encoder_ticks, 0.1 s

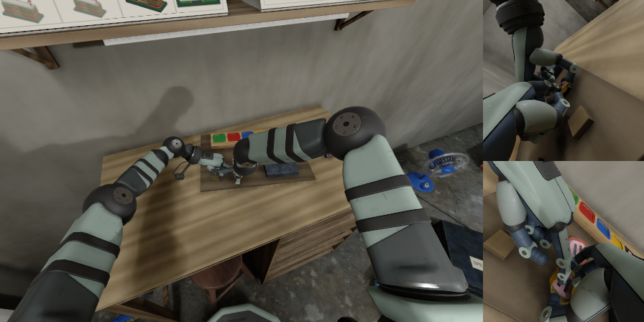R joints 110 7 48 89 48 15 4, 579 -58 10, -1 9 -100, 98 -18 -2, 22, tips 13 16 90, 13 64 92, 5 37 55, -8 34 49. L joints 83 5 38 29 -36 -60 -71, 598 -2 4, -1 -31 -95, 9 95 -31, 0, tips 27 -65 79, 25 -97 100, 5 -34 54, -8 -32 49. Torso joints 679. Base. Head -8 48. Camera 131 -9 591, 66 -9 -74, -14 -99 0
3302,2132,2594,3063,2591,2224,2093,22,13,16,90,13,64,92,5,37,55,-8,34,49,2997,2103,2475,2377,1640,1365,1240,0,27,-65,79,25,-97,100,5,-34,54,-8,-32,49,679,0,0,2048,1958,2594

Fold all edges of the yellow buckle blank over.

3304,2135,2598,3050,2589,2197,2082,5,13,21,89,14,57,89,5,37,54,-8,35,48,2989,2087,2450,2364,1661,1367,1232,0,27,-65,80,22,-69,107,5,-34,55,-8,-32,49,678,0,0,2048,1957,2593
